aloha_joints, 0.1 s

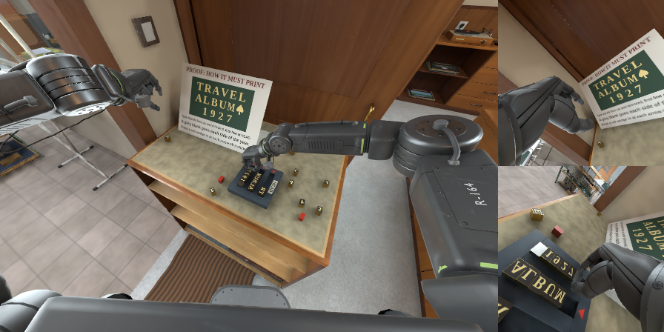R joints 92 24 -112 90 91 -31 3, 535 17 50, -1 1 -100, 44 90 0, 9, tips 12 24 104, 13 53 105, 6 37 53, -8 36 47, -18 35 43. L joints 128 72 -114 127 49 -58 69, 541 268 315, 47 -1 -88, -88 0 -47, 20, tips 12 -17 105, 12 -61 106, 5 -37 62, -8 -34 55, -18 -33 50. Torso joints 733. Base. Camera 132 5 539, 64 3 -76, 5 -100 0
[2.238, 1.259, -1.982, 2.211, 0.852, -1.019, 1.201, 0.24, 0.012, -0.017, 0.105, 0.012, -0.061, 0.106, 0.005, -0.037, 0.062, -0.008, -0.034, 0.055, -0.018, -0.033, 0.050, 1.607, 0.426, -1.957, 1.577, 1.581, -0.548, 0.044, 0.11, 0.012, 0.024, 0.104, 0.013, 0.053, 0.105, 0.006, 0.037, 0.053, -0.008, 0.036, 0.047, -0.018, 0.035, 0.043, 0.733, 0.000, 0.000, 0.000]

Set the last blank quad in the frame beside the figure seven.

[2.238, 1.259, -1.982, 2.211, 0.852, -1.019, 1.201, 0.24, 0.012, -0.017, 0.105, 0.012, -0.061, 0.105, 0.005, -0.037, 0.062, -0.008, -0.034, 0.055, -0.018, -0.033, 0.050, 1.608, 0.426, -1.958, 1.578, 1.581, -0.548, 0.045, 0.13, 0.012, 0.022, 0.104, 0.013, 0.055, 0.105, 0.006, 0.037, 0.054, -0.008, 0.035, 0.048, -0.018, 0.035, 0.043, 0.733, 0.000, 0.000, 0.000]
